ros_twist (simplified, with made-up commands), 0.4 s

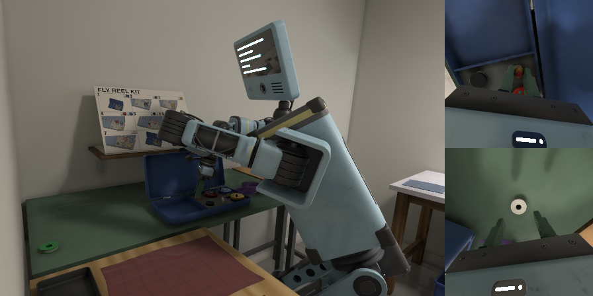R 501 -307 86, -1 -1 -100, 25 -97 1, 60. L 455 22 48, 21 15 -97, 57 -82 0, 20. Base. Camera -18 959 432, 36 -91 -18, -92 -38 5

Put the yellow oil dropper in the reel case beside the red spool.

right_twist: {linear: {x: 0.000, y: 0.000, z: 0.000}, angular: {x: 0.00, y: 0.00, z: 0.00}}
right_gripper: {position: 0.060}
left_twist: {linear: {x: 0.000, y: 0.000, z: -0.017}, angular: {x: 0.00, y: 0.00, z: 0.00}}
left_gripper: {position: 0.018}
cmd_vel: {linear: {x: 0.000, y: 0.000}, angular: {z: 0.000}}
